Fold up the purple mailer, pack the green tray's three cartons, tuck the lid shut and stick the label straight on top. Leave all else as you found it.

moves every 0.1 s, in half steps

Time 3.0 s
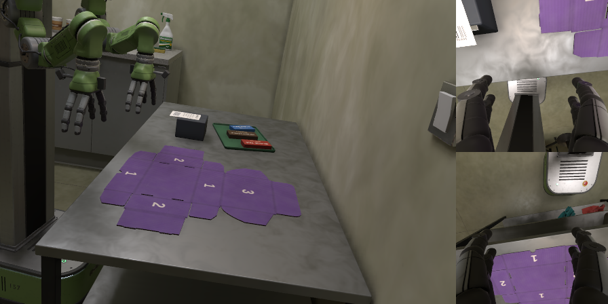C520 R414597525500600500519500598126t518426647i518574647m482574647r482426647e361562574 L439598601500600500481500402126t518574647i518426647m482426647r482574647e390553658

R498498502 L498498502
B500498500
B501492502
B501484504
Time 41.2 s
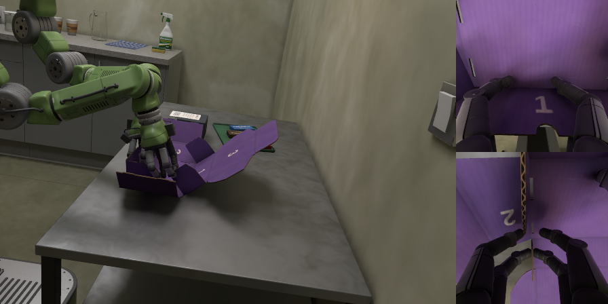C520 R477616498536593497508500600023t518481646i518520647m482507643r482493643e382580485 L455625533502600501492501400060t519538647i518462647m482462647r482538647e386569568

R461530505504500535500
R469534508504500535500
R478534511503500539500
R488532513503500545500 Lr500500501
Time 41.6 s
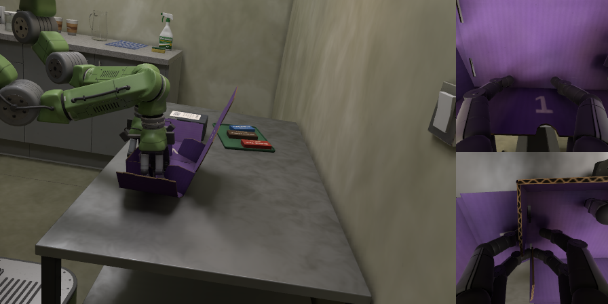C520 R471622500512599499508500600023t518480646i518520647m482507642r482493642e388577486 L455625533502600501492501400060t519538647i518462647m482462647r482538647e386569568

R497524510503500545500
R501516504503500541500 Li500498500
R502512500503500527500 Lt501507501
hold
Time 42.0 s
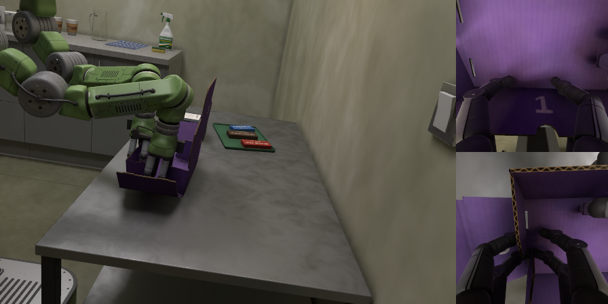C520 R470624501489599501508500600023t518480646i518520647m482507642r482493642e402570487 L455625533502600501492501400060t519538647i518462647m482462647r482538647e386569568

Lr500500499
R500504500 Lm500499501
Rt501507501i500492500
Rt501523492i500484494
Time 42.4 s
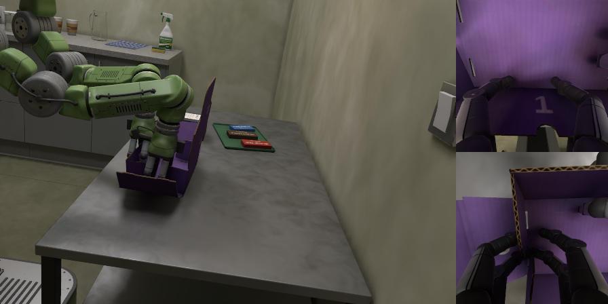C520 R470624501489599501508500600017t518484647i518517647m482507642r482493642e402570487 L455625533502600501492501400060t519538647i518462647m482461647r482538647e386569568

Rt500524491i500484494
Rt500524488i500484493 Lt500506501
Rt500523486i500485492 Lm500501499
Rt500523486
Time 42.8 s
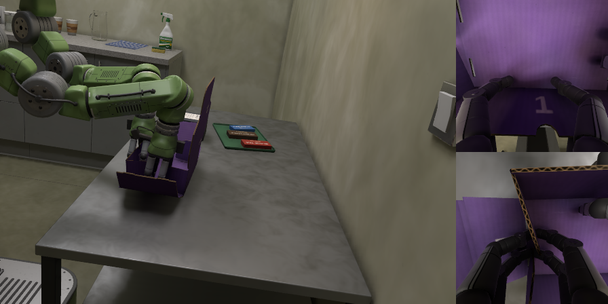C520 R470624501489599501508500600000t518499642i518513644m482507642r482493642e402570487 L455625533502600501492501400060t518538646i518462646m482461647r482538647e386569568

Ri500483491
Rt500519487i500480491
hold
hold
R500512500498500486500 L498514504t501508501i500496501m500498500r500502500
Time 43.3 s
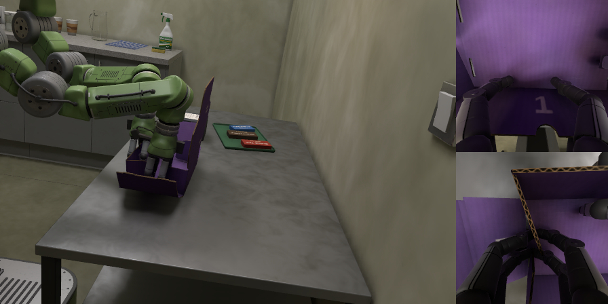C520 R470625500490600501508500600000t518501642i518514644m482507642r482493642e402570487 L455625533502600501492501400060t518538646i518462646m482462647r482538647e386569568

R500518498497500473500 L498504502m500497500
R498516498499500480500 L498474502m500498500
L500438498t500507500i500497500
L502404498t499498499i500501499
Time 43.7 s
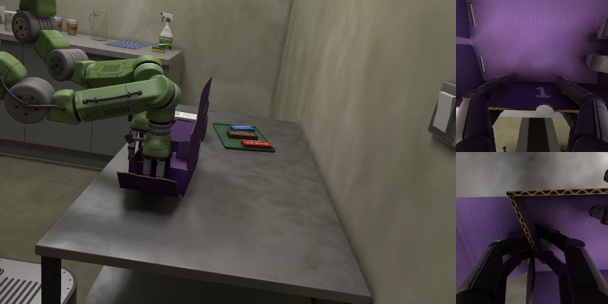C520 R471626501503600500507499600000t518501641i518514644m482507642r482493642e394575487 L455617533501600502492502400072t519546647i518458647m482460647r482540647e387566567

L501394504500500502500t499495499
L510402531494500499500
L518420563488500499500t500497500
L527442590482500498500
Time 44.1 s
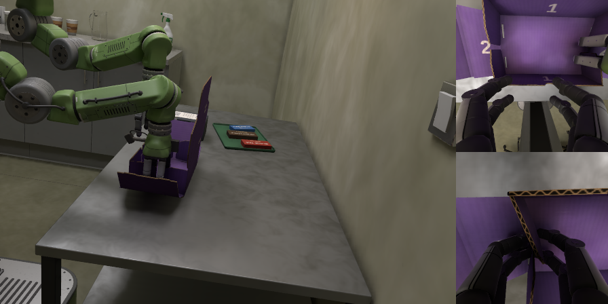C520 R471626500503600501507499600000t518501641i518514644m482507642r482494642e394575487 L457598541502600496492496400065t518541646i518460646m482460647r482540646e387558569

L532458603480500496500
L531470609482500496500
L529478610484502498500
L529482610484502498500
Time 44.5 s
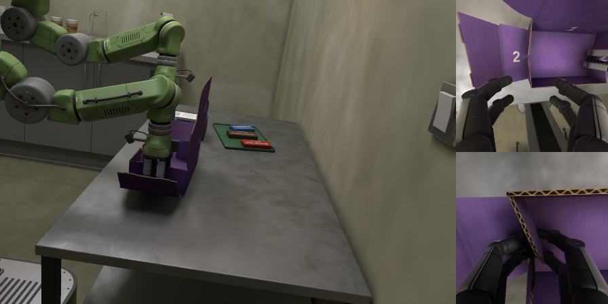C520 R471626501503600501507499600000t518501641i518514644m482507642r482493642e394575487 L464592564504598482491482402064t518540646i518460646m482460647r482540646e388555577

L526486612486500498500
L526488612486500498500
L526490612486500498500
L526492612488502499500
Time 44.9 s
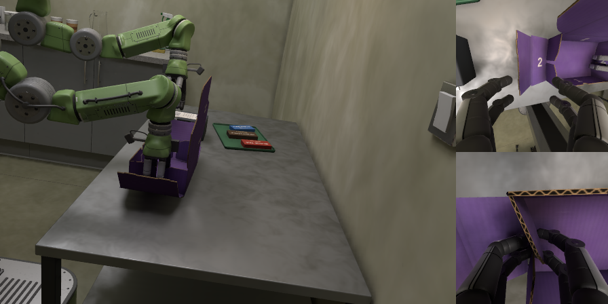C520 R471626501503600501507499600000t518501641i518514644m482507642r482493642e394575487 L470590588505595471491471405064t518540646i518460646m482460647r482540646e394551586

L525500608488502499500e540474551
L521534591488500499500e531488546
L517570571492500499500e524510537
L511598542494500499500
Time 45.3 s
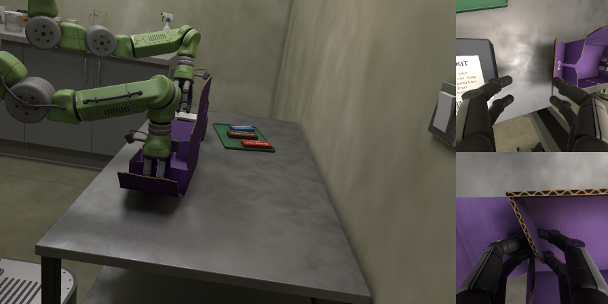C520 R471626501503600500507499600000t518501641i518514644m482507642r482493642e394575487 L474599606505593463489463408064t518540646i518460646m482460647r482540646e401548596

L506604517
L502594496
L496584483
L492584465i500492501m500487503
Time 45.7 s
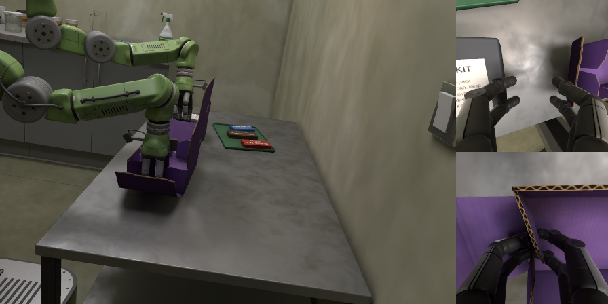C520 R469625500503600501507499600000t518501641i518515644m482507642r482493642e395575487 L475607607508594468489469406057t518540646i518467645m482472643r482540646e402554597

R510506503500500502500 L510508503500500502500t500498500i500492502m500485504r500498500 B500500500
L512504516498500502500i500493502m500484505
Li500494501m500485503
L498514502i500493501m500483502
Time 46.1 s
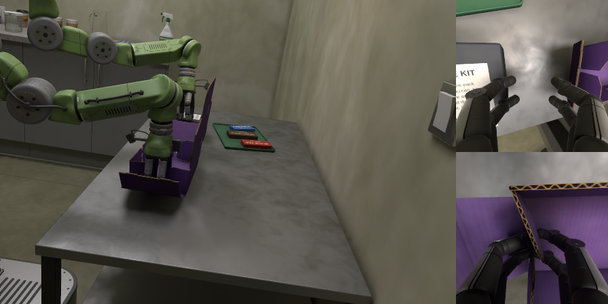C520 R471625500503600501507499600000t518501641i518515645m482507642r482493642e395575487 L477607608508595470490471405057t518538646i518465646m482470646r482538647e402554596

Li500491501m500480502
L498516500m500479502
Li500492500m500479501
Li500495501m500485502
L497510494494500501500t500494500i500505500m500501501r500494500
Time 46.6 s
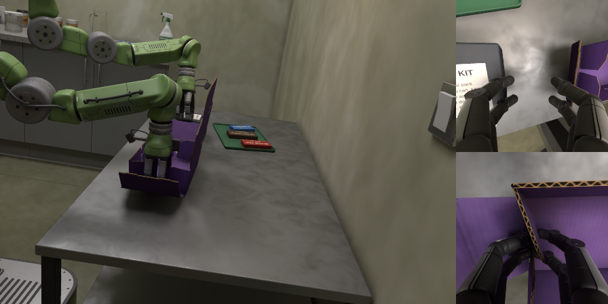C520 R471625500503600501507499600000t518501641i518515644m482507642r482493642e395575487 L477606608508595469490470405059t518538646i518463647m482467647r482538647e402553596

L492500483492500503500t500488500i500511500m500504500r500488500
L490502470489502505500m500506499
L492506465492502501500t500495500i500506499m500507499r500495500
L492516467494500499500t500499500i500503499m500503499r500498500
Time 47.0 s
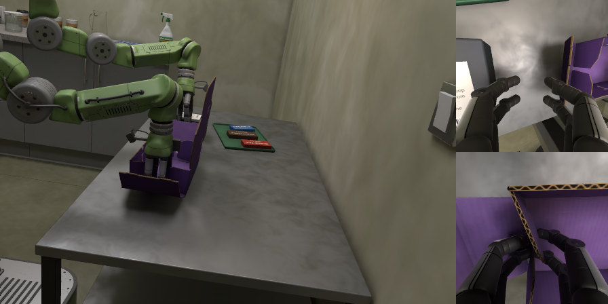C520 R471625501502600501507499600000t518501641i518515645m482507642r482493642e395575487 L476608603506593464490465407039t518527647i518473647m482472647r482528647e402554595

L493524473494500499500t500494499i500510498m500510498r500491498
R496506500 L496524481494500501500t500499500i500501500m500501500r500498500
L497522490494500501500t500495499i500507499m500507499r500493499
L499512494t500502501i500496501m500497501r500503501
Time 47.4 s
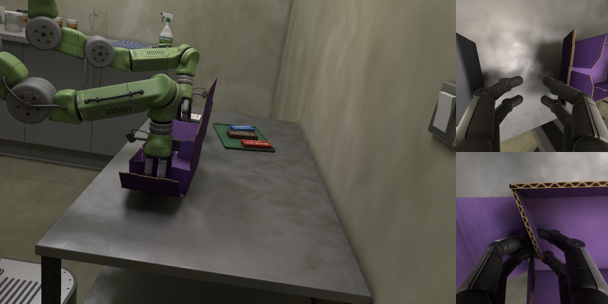C520 R471625501503600501507499600000t518501641i518515644m482507642r482493642e395575487 L475612599505591460490460409030t518524646i518478646m482478646r482523646e401557594

hold
L498500498i500496501
Lt500501500
hold
hold
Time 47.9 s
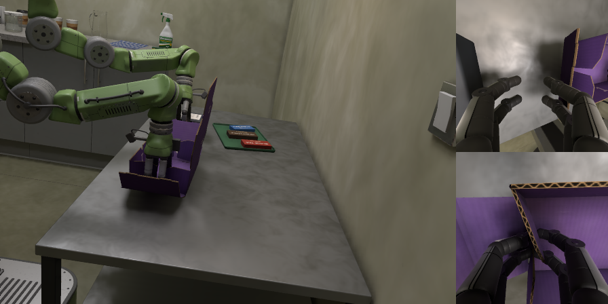C520 R471625501503600501507499600000t518501641i518515644m482507642r482493642e395575487 L475613599505591460490460409036t518526647i518474647m482475647r482526647e401557594

hold
L498500498
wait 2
L500498498
L501494494502500498500t500506500i500494500m500494500r500506500
L500486486504502499500t500511500i500488500m500488500r500511500
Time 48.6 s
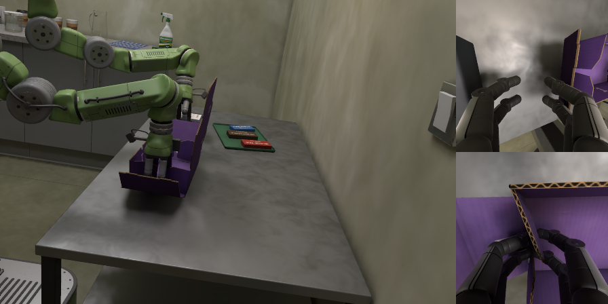C520 R471625501503600501507499600000t518501641i518515644m482507642r482493642e395575487 L475612598506592461490461408041t518529647i518472647m482472647r482528647e400557594

L496474467t500513500i500487500m500486500r500513500
L494466449i500490500r500512500
L494466437498500500500r500509500
L494474435r500507500
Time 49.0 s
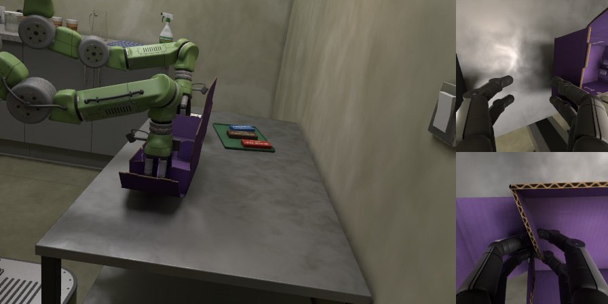C520 R471625501503600501507499600000t518501641i518515644m482507642r482493642e395575487 L474606588506592461489462408063t518540647i518460647m482460647r482541647e398557590

L494484435496500501500r500505499
L494490435r500503499
L494492433
L494494433496500500500r500501500
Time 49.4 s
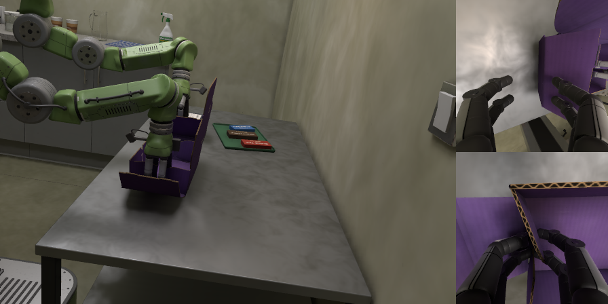C520 R471625501503600501507499600000t518501641i518515644m482507642r482493642e395575487 L474604574505591460489460409064t518540647i518460647m482460647r482543646e396558585

L494500433494500497500r500500501
L494508435494500497500r500499501
L494514439
L493516445
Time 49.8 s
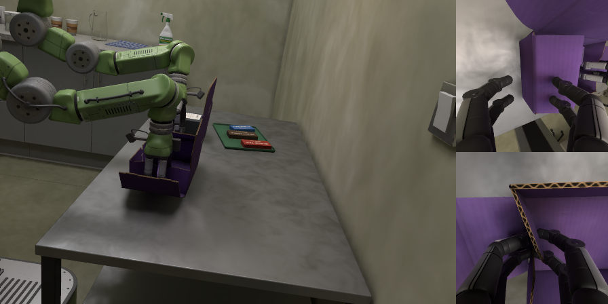C520 R471625501503600501507499600000t518501641i518515644m482507642r482493642e395575487 L473605561506590457489458410064t518540647i518460647m482460647r482539646e393561582

L494514451r500502501
L495512457500500498500
L498508469e495502491
L498506484r500501500e497498496
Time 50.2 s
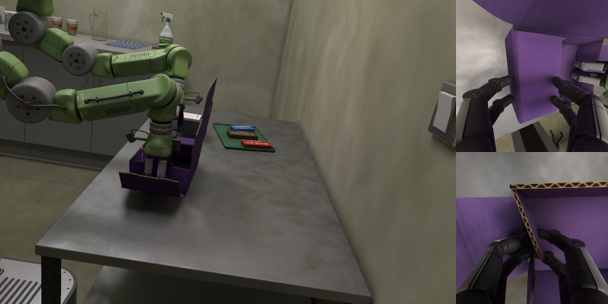C520 R471625501503600501507499600000t518501641i518515645m482507642r482493642e395574487 L472607553506590457489458410064t518540647i518460647m482460647r482541647e392562579

hold
L498502498
hold
Lr500499500
L498500498500500498500t500497500r500497500
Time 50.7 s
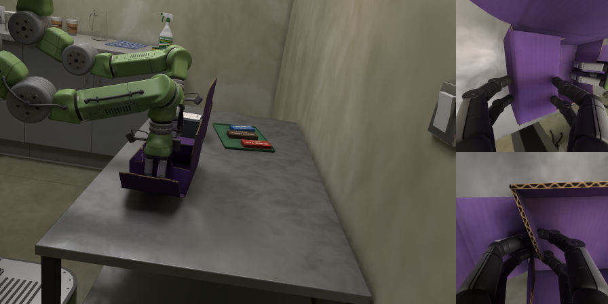C520 R471625501503600501507499600000t518501641i518515644m482507642r482493642e395574487 L472608553507590457488458410064t518540647i518459647m482460647r482541647e392562579

L496502498505498491500t500491500r500492500
L496506498510498481500t500488500r500488500
L500510500515498476500t500495500r500488500
L506512501517496474500t500499500m500501500r500494500
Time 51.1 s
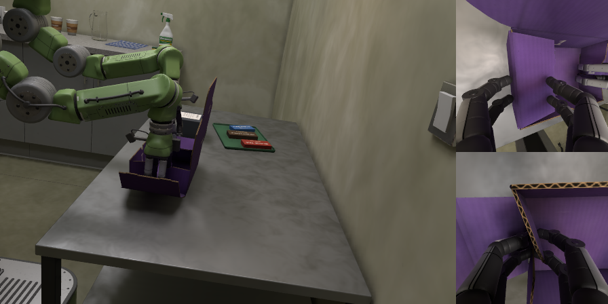C520 R471625501503600501507499600000t518501641i518515645m482507642r482493642e395574487 L472609553519591464485467407055t518530647i518459647m482459647r482533647e386564578

L512514501518494472500t500496499i500509499m500509499r500495499
L514516502516494472500t500493498i500512498m500512498r500493498
L516518502518492472500i500510499m500510499
L518516502518492470500t500494499i500508499m500508499r500492498
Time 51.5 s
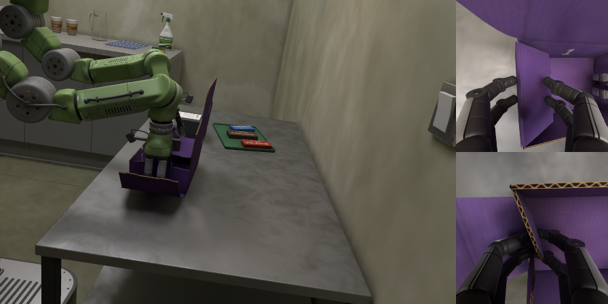C520 R471625501503600501507499600000t518501641i518515644m482507642r482493642e395574487 L476612553538589477485482403040t518524645i518469646m482469645r482529645e378568577

L520516500518490470500r500494499
L522516499516490472500t500496500i500506500m500506500r500493500
L521514497516490472500t500506502i500501502m500501502r500500502
L517510496513490473500r500502502
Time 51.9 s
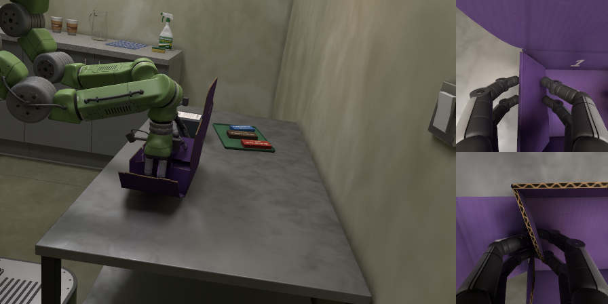C520 R471625501503600501507499600000t518501641i518515644m482507642r482493642e395574487 L481615554557582490489496401036t518524646i518472647m482472646r482527646e372572577

L509506495508494483500t500506501i500500501
L502502498503498492500
L500500500m500502500
hold
Lt500497500i500502499
